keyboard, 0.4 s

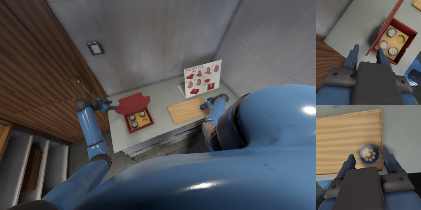R 443 834 534, -15 93 34, 91 0 41, 76. L -331 650 416, 31 80 51, 74 13 -66, 50. Base. Camera 897, 0 84 54, 100 0 0

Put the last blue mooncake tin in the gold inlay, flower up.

R> f22 x24
